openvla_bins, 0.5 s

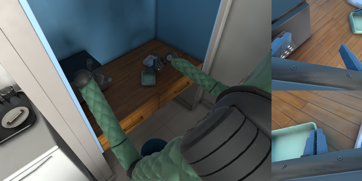R 84 -148 1260, -77 39 51, 7 -73 68, 3. L -208 -77 980, 17 -11 98, 97 20 -15, 110. Camera 1519, -7 -68 -73

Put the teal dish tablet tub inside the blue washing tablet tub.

131 87 112 125 105 92 0 128 128 128 128 128 128 255
